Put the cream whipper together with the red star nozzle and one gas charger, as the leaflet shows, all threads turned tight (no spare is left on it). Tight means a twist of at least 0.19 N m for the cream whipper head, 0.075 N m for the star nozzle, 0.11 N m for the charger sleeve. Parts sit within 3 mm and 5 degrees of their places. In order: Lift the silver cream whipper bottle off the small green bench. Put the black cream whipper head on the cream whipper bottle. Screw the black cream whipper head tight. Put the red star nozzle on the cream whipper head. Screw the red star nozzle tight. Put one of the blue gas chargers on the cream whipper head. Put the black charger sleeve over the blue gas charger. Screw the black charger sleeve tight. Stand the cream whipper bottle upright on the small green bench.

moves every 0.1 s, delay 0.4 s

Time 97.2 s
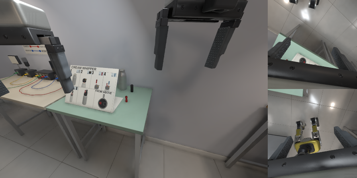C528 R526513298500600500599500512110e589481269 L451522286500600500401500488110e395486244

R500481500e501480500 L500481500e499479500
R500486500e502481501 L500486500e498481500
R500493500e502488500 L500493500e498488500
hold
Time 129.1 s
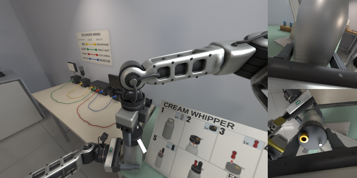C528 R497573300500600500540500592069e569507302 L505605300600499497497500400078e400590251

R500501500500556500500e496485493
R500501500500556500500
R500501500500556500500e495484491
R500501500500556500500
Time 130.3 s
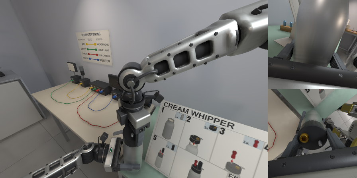C528 R497574300500600500543500410069e563490293 L505604300600499497497501400078e400589252

R500501500500556500500
R500501501500556500500
R500501501500556500500e489492490
R500501500500556500500e496498496
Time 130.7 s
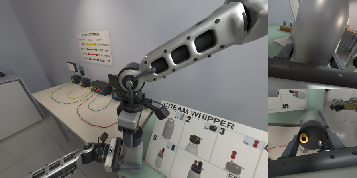C528 R497574300500600500463500407069e558483287 L505605300600499497497500400078e400589252

R500501500500556500500e499501500
R500501500500555500500e500501501
R500501501500555500500e500501502
R501501501500556500500e500501502
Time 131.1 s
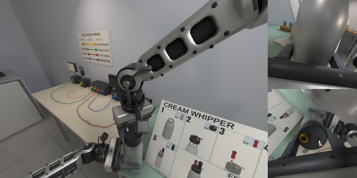C528 R497574300500600500406500465069e553477280 L505605300600499497497500400078e400589252

R501501500500556500500e498500499
R500501500500556500500
R500501500500554500500
R500501500500547500500
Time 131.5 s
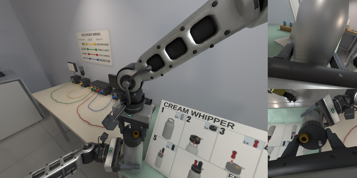C528 R497574300500600500410500544069e553477280 L505605300600499497497500400078e400589252

R500501500500537500500
R500501500500521500500
hold
hold
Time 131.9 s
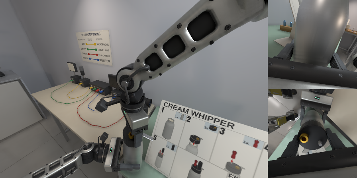C528 R497574300500600500471500596069e549475276 L505604300600499497497500400078e400589252

R501501500500498500518
R501500500500497500500
R500493500500495500500
R499486500500491500500
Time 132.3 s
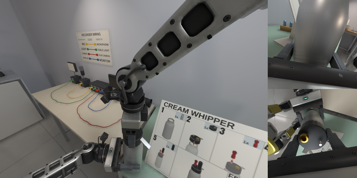C528 R497574300500600500506500600069e545473272 L505604300600499497497501400078e400589252

R499486500500477500500
R500491500499462500500e524510519
R501496500499452500500e528517528
R500499501500447500500e524519526
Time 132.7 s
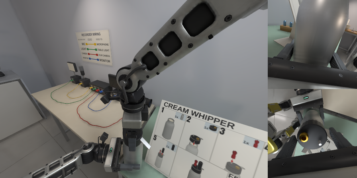C528 R498573300500600500502500600087e546473272 L505604300600499497497501400078e400589252

R500500500500444500500
R500500500500444500500
R500500500500444501500
R500501500500444500500
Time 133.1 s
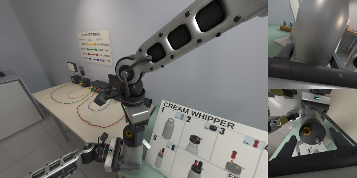C528 R498569300500600499454501589087e555476279 L505605300600499497497501400078e400589251

R500501500500444500500e508515514
R500500500500444500500
R500500499500444500500
R500500499500445500500
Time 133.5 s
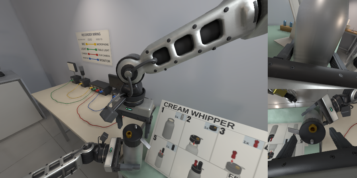C528 R497569300500600500404500527087e562484287 L505604300600499497497501400078e400589252

R500500500500453500500
R500501500500462500500
R500508500500469500500e501510506
R499513500500474500500e499510506
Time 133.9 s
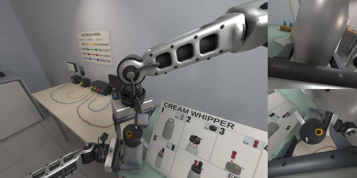C528 R498569300500600500415500447087e565491293 L505605300600499497497501400078e400590252

R500513500500482500500e499508505
R500508500500490500480
hold
R500501500500503500500
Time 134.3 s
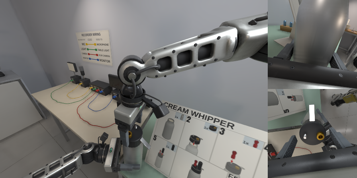C528 R498570300500600500460500408087e567497297 L505605300600499497497501400078e400589252

R500501501500518500500
R500501500500534500497
R500501500500546500500
R500502500500552500500e494485491
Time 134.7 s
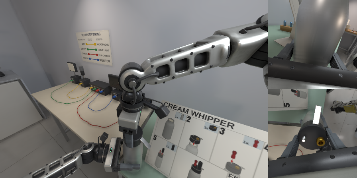C528 R498574300500600500477500403070e567499299 L505604300600499498498500400078e400589252

R500501501500554500500
R500502501500555500500
R500502501500555500500
R500502501500555500500e490482486
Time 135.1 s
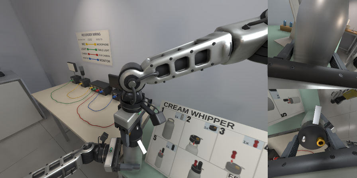C528 R498574300500600500439500421070e566496297 L505604300600499497497500400078e400589252

R500502501500555500500
R500502501501555500500
R501502501501554500500
R501502501500554500500
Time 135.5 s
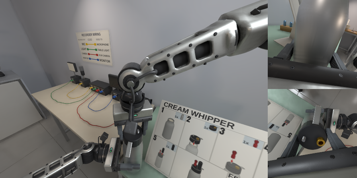C528 R497574300500600500401500489070e563490293 L505604300600499497497500400078e400589252

R501502501500555500500
R501502501500553499500
R501502501500546499500
R501501500500536499500
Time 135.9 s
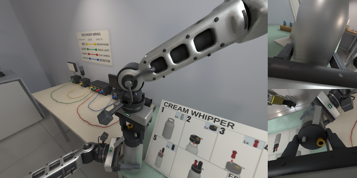C528 R497574300500600500423500564070e558482286 L505604300600499497497500400078e400589252

R501501500501520499500
R501501500500507500500
R501501501500501500500
hold
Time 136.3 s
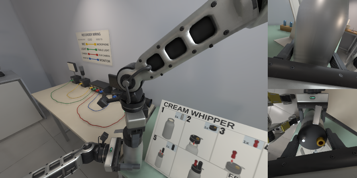C528 R497574300500600499487500599070e552477279 L505604300600499497497500400078e400589252

R501501500500499499517
hold
R500500500500498500500
R500493500501495500500
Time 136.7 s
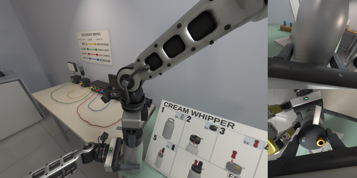C528 R497574300499600500505500600070e550475277 L505604300600499497497500400078e399589252

R500487500501491500500
R500487500500477500500
R500491500499462500500
R500496500500451500500
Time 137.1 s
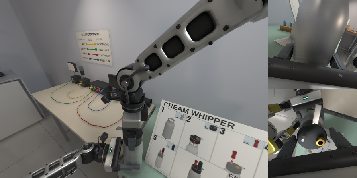C528 R498574300500600499504501600087e550475277 L505604300600499497497501400078e399589252

R500499500500446500500
R500500500500444500500
R500500500500443500500
R500501500500443500500
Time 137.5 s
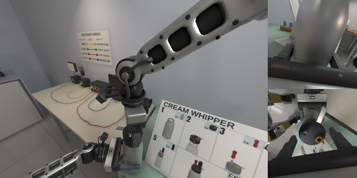C528 R498570300500600500472500596087e555476279 L505604300600499497497501400078e400589252

R500501500500443500500
R500500500500443500500e508516513
R500500500500443500500
R500500499500443500500
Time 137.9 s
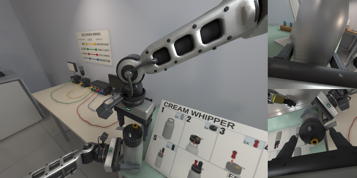C528 R498569300500600500411500545087e562483287 L505604300600499497497501400078e399589252

R500500500500443500500
R500500500500444500500e505515509
R500500500499444500500
R500500500500443500500
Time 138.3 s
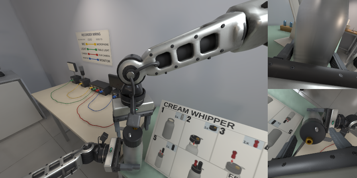C528 R498569300500600500407500463087e565491293 L505604300600499497497501400078e400589252

R500500500500443500500e503514508
R500501499500443500500
R499500500500443500500
R500500500500443500500e501513506
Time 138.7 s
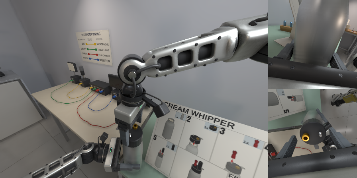C528 R498569300500600500464500407087e568498298 L505604300600499497497501400078e399589252

R500500500500443500500
R500501499500443500500
R500500500500443500500e501510504
R500500500500443500500
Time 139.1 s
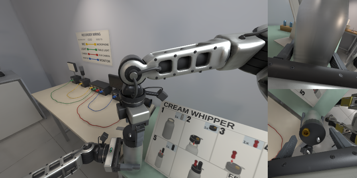C528 R498569300500600500546500411087e569505301 L505604300600499497497501400078e400589252

R500500500500443500500
R500500500500443500500
R500500500500445500500e499509503
R500500500500453499500
